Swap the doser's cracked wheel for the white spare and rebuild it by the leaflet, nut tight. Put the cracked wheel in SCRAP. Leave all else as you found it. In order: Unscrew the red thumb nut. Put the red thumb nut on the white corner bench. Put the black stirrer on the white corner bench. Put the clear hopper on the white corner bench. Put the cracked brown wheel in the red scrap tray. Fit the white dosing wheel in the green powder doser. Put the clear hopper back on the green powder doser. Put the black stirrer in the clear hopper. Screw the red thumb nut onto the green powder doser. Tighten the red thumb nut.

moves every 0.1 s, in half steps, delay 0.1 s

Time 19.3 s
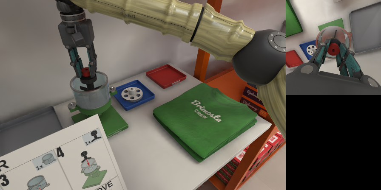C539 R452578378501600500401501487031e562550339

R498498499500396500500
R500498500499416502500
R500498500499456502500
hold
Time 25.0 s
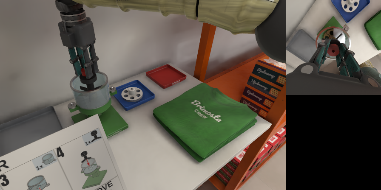C539 R452577378501600500594499467031e559527321

R501498498499390502500
R502498497499392502500
R502498497500392500500
R502498497500392500500
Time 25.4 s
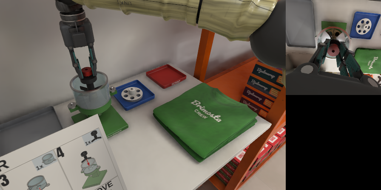C539 R452578378500600500589499546031e561532327

R502498497499392502500e508520517
R502498497500392500500
R504498498500392500500
R503498499500392500500
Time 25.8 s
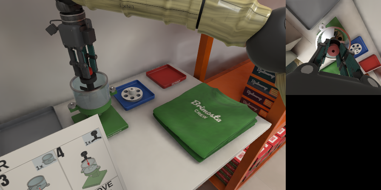C539 R452577377500600501517499599031e563538332

R503498499500392500500
R503498499500394500500
R503498499500396500500
R503498499500396500500
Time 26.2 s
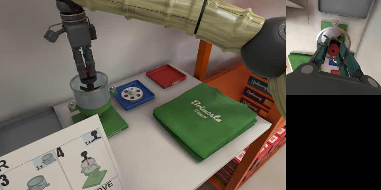C539 R452577377500600500449500586031e563542335

R503498499502396501500
R503498499502396501500
R503498499502396501500
R502498501502398501500
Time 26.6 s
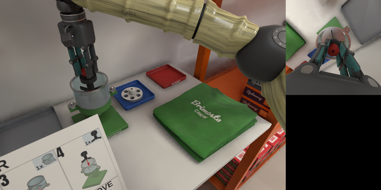C539 R452577377500600500401500515031e563548338

R502498501502398501500
R502498501502396501500
R502498501502396501500
R500498500502420501500
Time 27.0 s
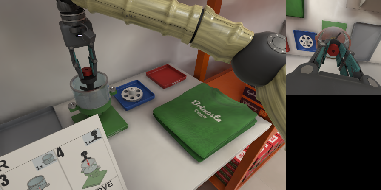C539 R452577377500600500419500441031e562552340

R500498500500462500500
hold
hold
R500498500502500501512
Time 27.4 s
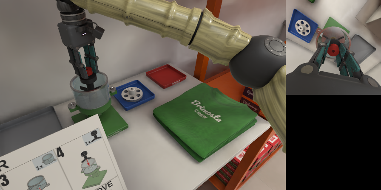C539 R452577377501600500438500422031e562553341

hold
hold
hold
R499500497500508500500e502488494
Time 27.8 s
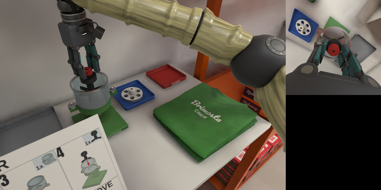C539 R452577377500600501438501422043e562553341

R501500498497544501500e503476488
R500498500500582500500
R499498502500600500500
R498500499500602500500
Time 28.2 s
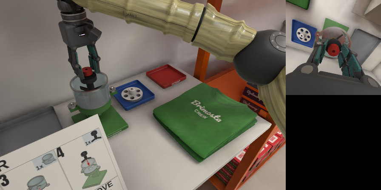C539 R452577377500600501411500454043e563548338

R501500498500602500500
R501500498500604500500
R500498500499604502500
R500500500499604502500
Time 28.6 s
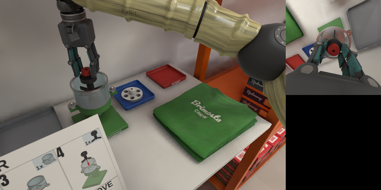C539 R452577377500600501402500520043e563545336

R500500500500602500500
R498498499498602499500
R498498499498604499500
R500500500500606500500e499472480
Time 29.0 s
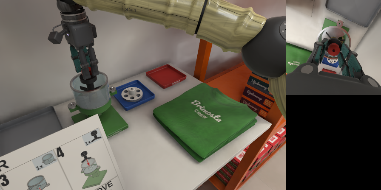C539 R452577377500600500444500583043e563541334

R501498498500608500500
R501498498500608500500
R499500502500608500500
R500502500500608500500
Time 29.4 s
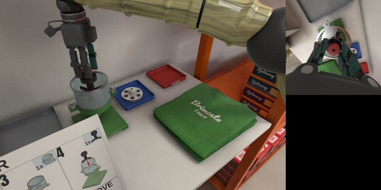C539 R452577377500600500531500595043e562535329

R499498497500608500500
R499498497500608500500
R500500500500608500500e490470472
R500500500500608500500
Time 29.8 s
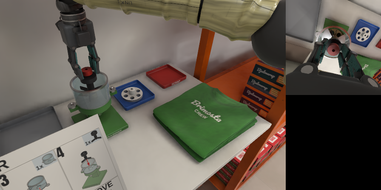C539 R452577377500600500591500542043e560529324

R500498500500608500500
R500498500500608500500
R500500500500608500500
R499498497500608500500
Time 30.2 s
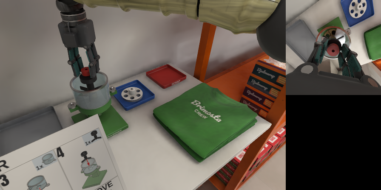C539 R453577378500600500596500472043e558525319

R498498499498608499500
R500498500498608499500e477478466
R500502500500608500500
R501498498500608500500
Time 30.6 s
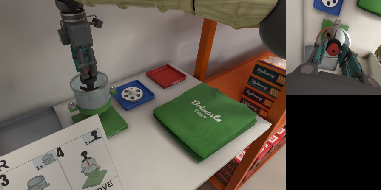C539 R452577378500600500536500407043e553519311

R500500500500584500500
R499500502500540500500
R500500500500510500500
hold
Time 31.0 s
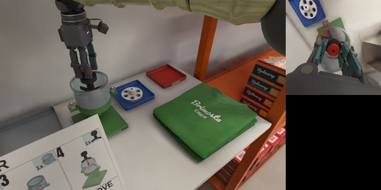C539 R452577378500600500488500401043e551518308

R500500500500500500478
R498500499
hold
hold
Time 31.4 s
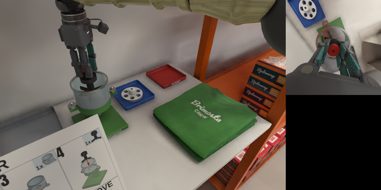C539 R452577378500600500487500401031e551518308

hold
hold
R500500500501454498500e523522537
R500498500503408499500
R500498500501392503500
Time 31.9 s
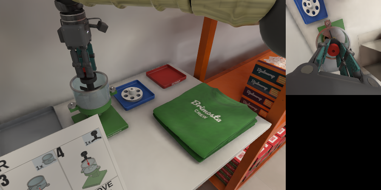C539 R452577378501600500521500402030e555521314

R500498500501390503500
R501498498500390500500
R501498498499392502500
R501498498499392502500
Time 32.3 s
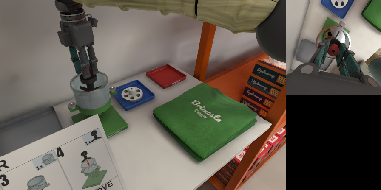C539 R452577378501600500586500448030e559526321

R501498498502392501500
R501498498501392503500
R501498498499392502500
R501498498499392502500
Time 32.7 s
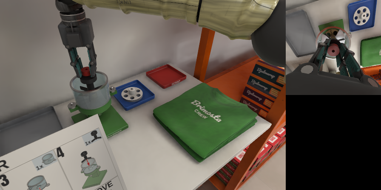C539 R452577378501600500596499527030e561532327

R501498498499390502500
R501498498499390502500
R501498498499392502500
R501498498500392500500
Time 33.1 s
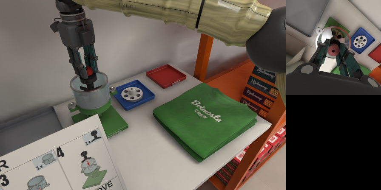C539 R452577377500600500554499584030e562536330

R501498498500392500500e505518513
R503498499499394502500
R503498499500396500500
R503498499500398500500
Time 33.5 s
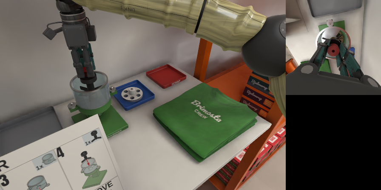C539 R452577377500600500468500595030e563542335

R501498498500398500500
R501498498500396500500
R503498499500396500500
R503498499502396501500
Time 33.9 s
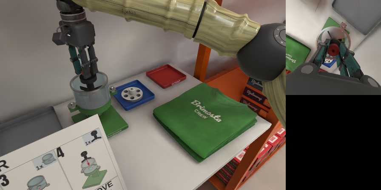C539 R452577377500600500410500545030e563547338

R502498501502396501500
R502498501502398501500
R500496500502398501500
R500498500502396501500
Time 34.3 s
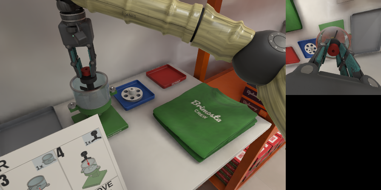C539 R452577377500600500405500469030e562551340

R500498500502396501500
R500498500502416501500
R500498500502458501500
hold
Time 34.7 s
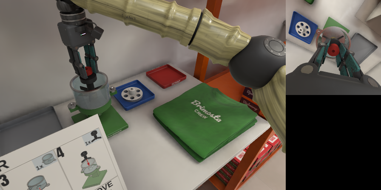C539 R452577377501600500437500422030e562553341

hold
R500498500500500500512
hold
hold
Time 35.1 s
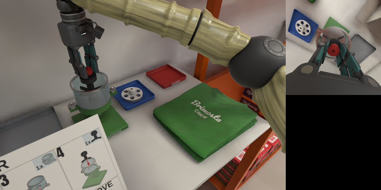C539 R452577377501600500438500422040e562553341

hold
R501500498502504501500e505490496
R501500498500538500500e507478490
R501496498499580502500
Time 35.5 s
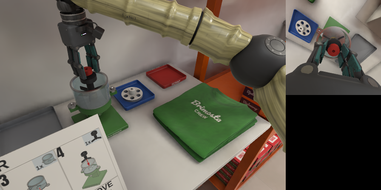C539 R452577377500600500429500430043e562551340

R498498499500600500500
R499500502500602500500
R500500500500602500500
R501500498500604500500
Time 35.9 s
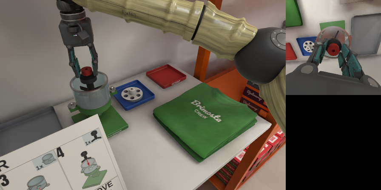C539 R452577377500600501400500498043e563547338

R498500499499604502500
R498498499499604502500
R501498498498602499500
R500498500500602500500e498474482
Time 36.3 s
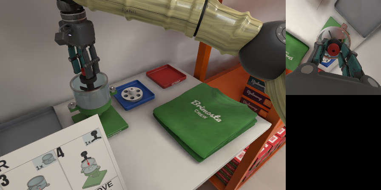C539 R452577377500600500422500562043e563544336

R498498499500604500500
R499498497500606500500
R500500500500608500500
R500500500500608500500
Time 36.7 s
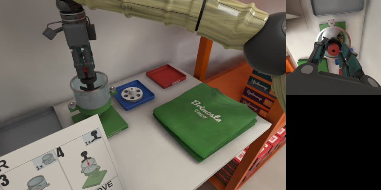C539 R452577377500600500499500600043e562538332

R500498500500608500500
R500498500500608500500
R501500498500608500500
R500500500500608500500e495472475
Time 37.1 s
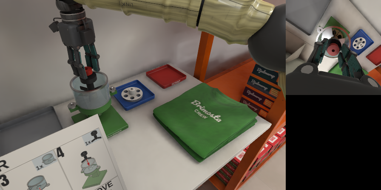C539 R452577377500600500565500576043e562534329

R500500500500608500500
R500498500500608500500
R498500499499608502500
R499500497500608500500
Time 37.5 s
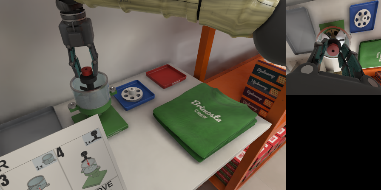C539 R452577378500600500600500494043e560528322

R501498498500608500500e485472468
R500498500500608500500
R500498500500608500500
R500500500500608500500
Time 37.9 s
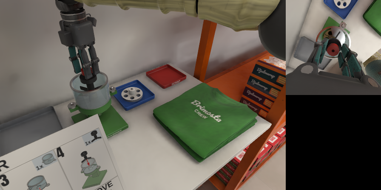C539 R452577378500600500564500423043e556522316

R500500500498608499500
R498500499498608499500
R498498499500588500500
R501498498500544500500
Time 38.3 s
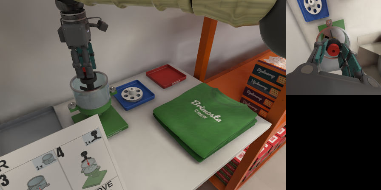C539 R452577378500600500499500400043e553520311

R503498499500512500500
hold
R498500499500500500478
hold
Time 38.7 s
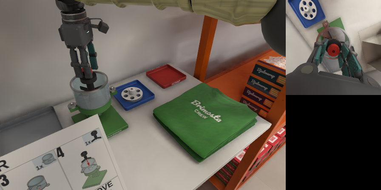C539 R453577378500600500487500401036e552519309

R500500500
hold
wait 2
R500502500501454498500e525522538
R500500500503408499500e538538562
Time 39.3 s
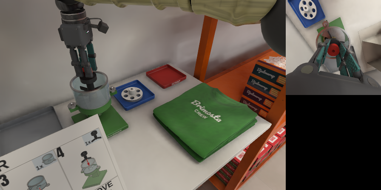C539 R452577378500600500491500400030e554520313

R500500500499392502500
R500500500499390502500
R501500498499390502500
R501500498499390502500
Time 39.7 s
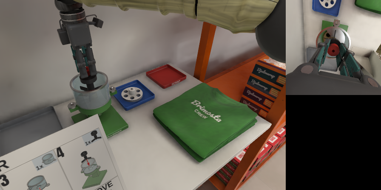C539 R452577378501600501558500418030e558526320

R501500498499392502500
R501500498499392502500
R501500498499390502500
R501498498500392500500e507518519
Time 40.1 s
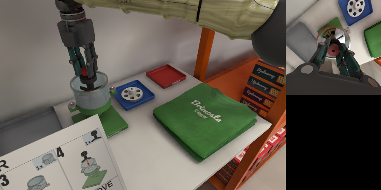C539 R452577378501600501600500496030e561533327

R501498498500398500500e507512512
R501498498499406502500
R501498498500404500500
R501498498500398500500
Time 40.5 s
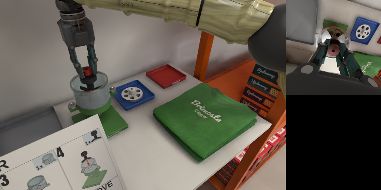C539 R452577378500600500581500559030e562535329

R501498498499392502500
R503498499500392500500
R503498499500394500500
R503498499500396500500e502516511
